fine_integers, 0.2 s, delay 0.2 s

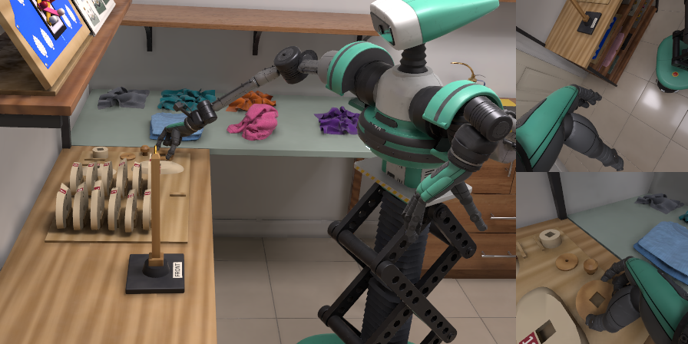R 427 -745 33, 50 8 -86, 14 -99 -2, 41, tips 15 8 125, 15 84 126, 6 44 64, -10 41 57, -22 41 52. L 338 494 362, -23 27 -93, -60 72 36, 96, tips 15 12 123, 21 -106 124, 4 -106 125, -13 -107 122, -28 -104 102. Base. Camera 1142 1220 910, -44 -80 -41, -88 46 6
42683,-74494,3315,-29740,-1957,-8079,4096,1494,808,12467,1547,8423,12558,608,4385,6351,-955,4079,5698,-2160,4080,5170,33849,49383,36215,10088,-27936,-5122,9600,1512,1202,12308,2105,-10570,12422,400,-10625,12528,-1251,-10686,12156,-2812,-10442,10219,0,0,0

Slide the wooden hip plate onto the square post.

43849,-71358,10045,-29547,-2805,-8027,2621,1771,3204,12171,1656,6314,12260,608,4460,6306,-1052,4207,5587,-2121,4062,5182,33832,49418,36212,10089,-27940,-5113,9600,1512,1202,12308,2105,-10570,12422,400,-10625,12528,-1251,-10686,12156,-2812,-10441,10219,-2,8,1
